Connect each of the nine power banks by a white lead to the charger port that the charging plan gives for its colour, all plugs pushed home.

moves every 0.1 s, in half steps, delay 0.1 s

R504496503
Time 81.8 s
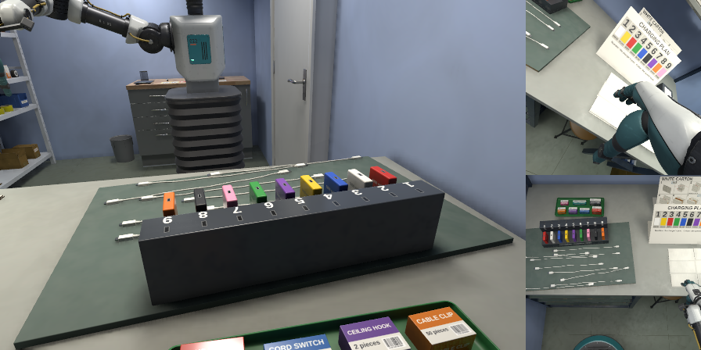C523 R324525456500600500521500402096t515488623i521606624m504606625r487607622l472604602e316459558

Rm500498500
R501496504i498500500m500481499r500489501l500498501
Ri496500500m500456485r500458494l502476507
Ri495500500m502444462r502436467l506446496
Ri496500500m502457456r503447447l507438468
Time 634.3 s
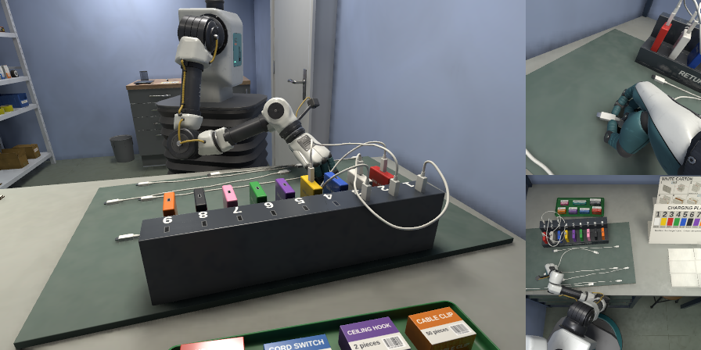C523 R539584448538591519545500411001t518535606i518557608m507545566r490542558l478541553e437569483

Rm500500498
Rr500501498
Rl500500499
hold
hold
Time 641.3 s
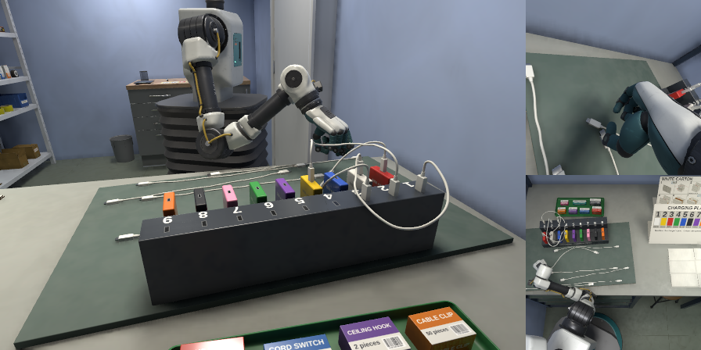C523 R542570449500600500583500445008t518531606i518564607m506544574r490540566l478539559e459568481

R500524502512494492500
R500538502516490489500
R498546502517490487500
R497542504514492488500
R497534504510496492500
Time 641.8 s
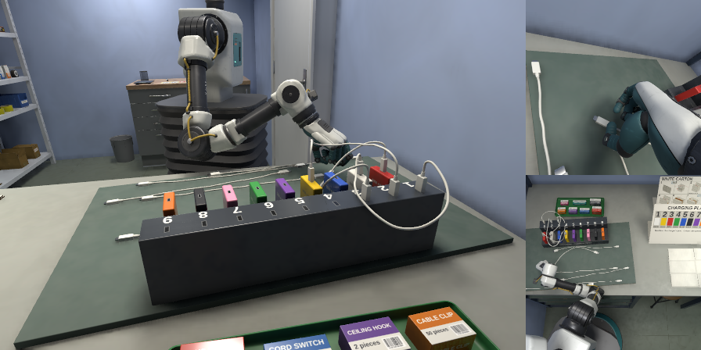C523 R542579449508599512587499451008t518531606i518564607m506544574r490540566l478539559e445565472

R499524504
R501518504
R501512504
R500506502500500500500
R500502500
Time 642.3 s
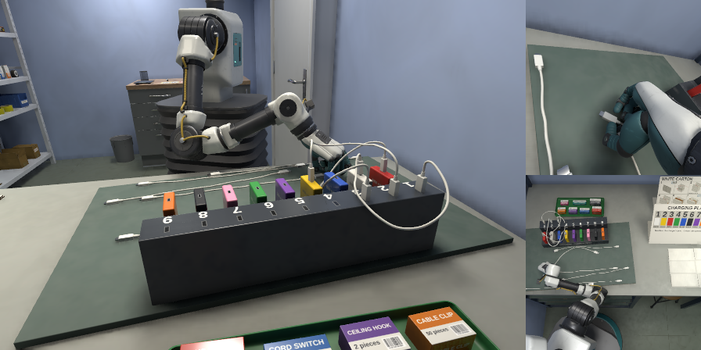C523 R542584450510598514587498451008t518531606i518564607m506544574r490540566l478539559e442565472

hold
hold
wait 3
R501496504
hold
hold
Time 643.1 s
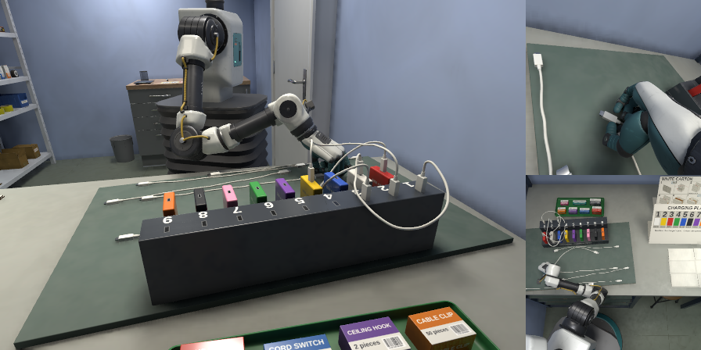C523 R542584450510598514587498451008t518531606i518564607m506544574r490540566l478539559e442565473

hold
Rt500505500i501495500
hold
hold
Ri500495500
Rt500497500i499500500
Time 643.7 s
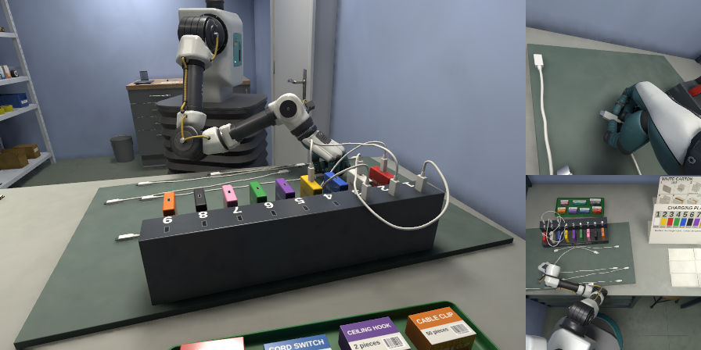C523 R542584450510598514587498451001t518535606i519559608m506544574r490540566l478539559e442565473

Rt500499499i500497499m500500499
Rt500503497i501495497m500500497r500500497l500500497
Rt501507496i502492496l501500497
Rm500500497
Rt500507498i501493497m500500497r500500497l501501498
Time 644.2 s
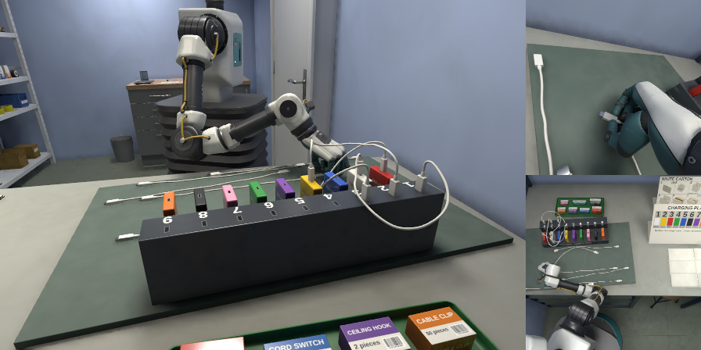C523 R542584450510598514587498451001t518534605i519557607m506544571r490540563l479539557e442565473

Rm500500497l501500498
Rm500500497r500500497l500500498
Rt501507497i501492496m500500497r500500497l500500498
hold
Rm500500497r499501497l500501498
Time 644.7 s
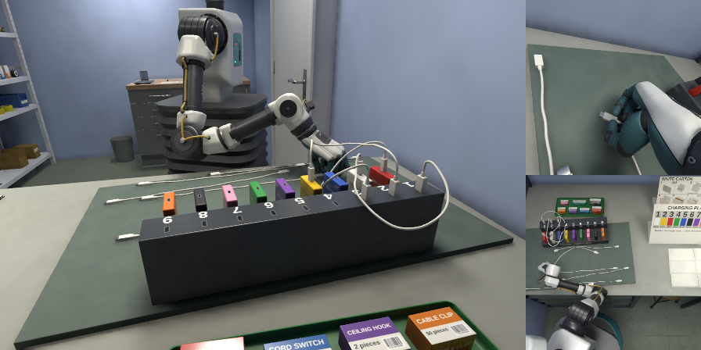C523 R542584450510598514587498451001t518534606i518557608m506544567r491540559l479540554e442565473

hold
R500494502m500500497l500501498
R500490502
R500482502m500501498r500501499l500501499
R500480502
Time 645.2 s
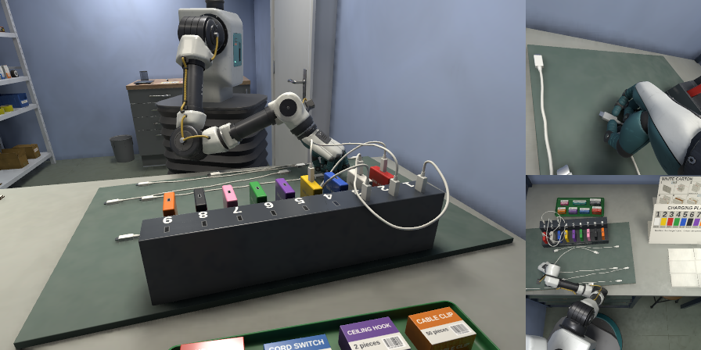C523 R542583450510599514587498451001t518534606i518557608m506544563r490541557l478541551e442565472

R502486502
Rr500502499
hold
hold
R511494498500508500500
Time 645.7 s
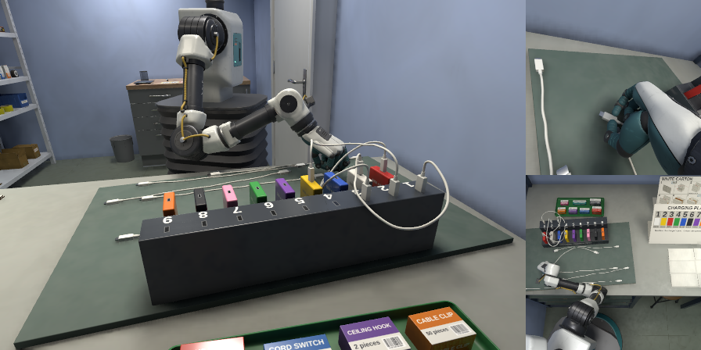C523 R542582450510599514587498451002t518534606i518557608m506545562r490543556l478542551e443564471

R525492495498518500500
R541488498498528502500
R553486500500534502500
R570490497504540503500
R581498489503542505500
